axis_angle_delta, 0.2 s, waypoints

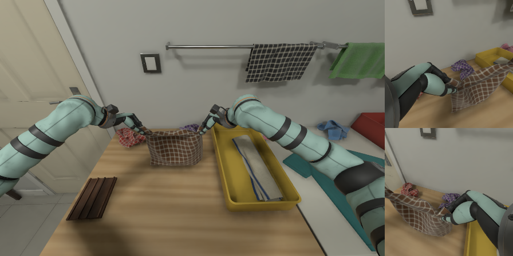R 573 -34 222, -7 62 -78, 100 0 -10, 0, tips 11 35 105, 18 39 105, 3 39 105. L 572 189 223, -7 -61 -79, -100 -1 9, 0, tips 12 -34 105, 18 -42 106, 4 -37 104. Base. Head 0 30. Camera 163 1 561, 78 0 -62, 0 -100 0

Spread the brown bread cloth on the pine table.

right position: -1.5 0.0 -1.8; rotation: -0.01 1.00 0.00 2.6; thumb: 0.4 2.6 -1.3; index: -0.3 -1.5 -0.8; middle: 0.2 -0.9 -0.5
left position: -1.5 0.1 -1.8; rotation: -0.01 0.98 -0.19 2.6; thumb: 0.3 -2.7 -1.3; index: -0.3 1.9 -1.0; middle: 0.0 0.7 -0.4
base: 0.0 0.0 0.0
